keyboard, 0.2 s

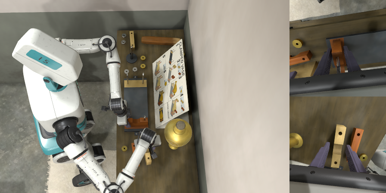R 38 1698 456, -1 100 0, -98 -1 -21, 50. L -64 1705 618, 19 98 1, -3 0 100, 36. Base. Camera 1769, 2 91 41, 100 -2 0

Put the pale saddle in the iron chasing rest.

R> f14
